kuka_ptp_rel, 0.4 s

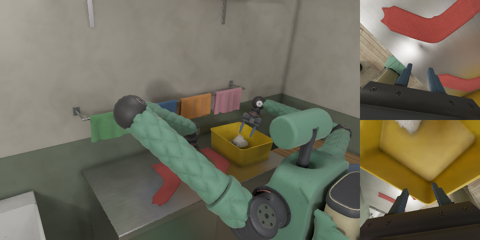R joints 67 81 -52 117 106 -88 90, 642 -454 192, 8 34 -94, -79 -55 -27, 60. L joints 133 28 -128 123 117 -59 106, 619 48 161, 0 0 -100, 52 -85 0, 40. Torso joints 642. Base. Camera -270 881 948, 70 -60 -40, -64 -77 3

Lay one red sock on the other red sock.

R: PTP_REL {A1 8.29, A2 -3.02, A3 -7.94, A4 0.20, A5 -1.16, A6 -2.19, A7 3.96}
